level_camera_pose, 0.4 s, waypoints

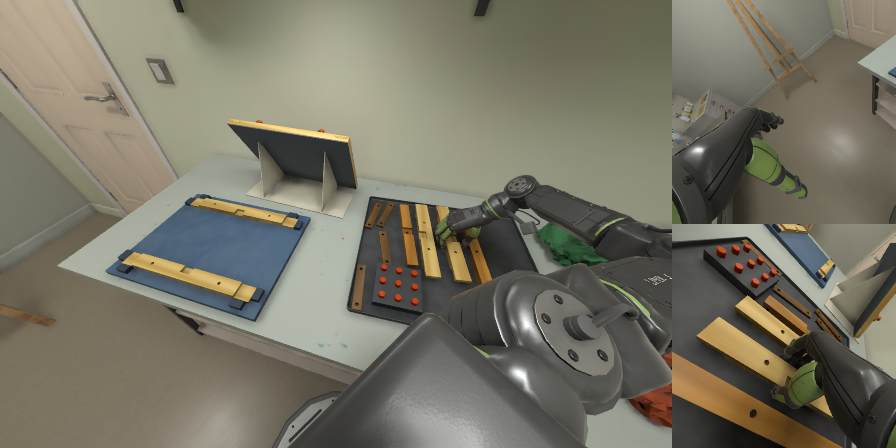R 355 528 439, 1 100 -1, -99 1 14, 35, tips 16 22 124, 21 71 126, 4 72 125, -12 72 121, -28 68 109. L -524 127 -142, 0 100 0, 96 0 -28, 96, tips 15 12 123, 21 -106 124, 4 -106 125, -13 -107 122, -28 -104 102. Base. Head -38 45. Camera 549, 0 71 71, 100 0 0
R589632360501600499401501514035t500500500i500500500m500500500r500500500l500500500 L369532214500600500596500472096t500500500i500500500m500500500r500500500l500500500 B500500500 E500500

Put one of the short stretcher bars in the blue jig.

R589623360501600500401501514020t500522495i500486497m500495498r500497499 L369532214500600501596500472096
